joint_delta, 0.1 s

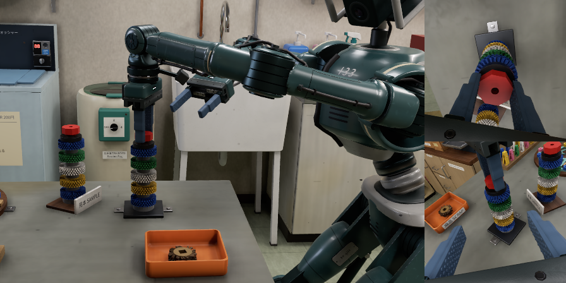R joints 96 55 -92 131 -132 38 54, 467 -52 218, 63 65 -42, 72 -70 0, 77. L joints 104 8 -96 52 -75 95 -158, 575 54 184, -1 -2 -100, 38 92 -2, 36. Torso joints 310. Base. Camera 591 1238 520, -14 -95 -28, -99 13 4

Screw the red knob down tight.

R500499500500500501501500 L500510505512500494490491 B500500500
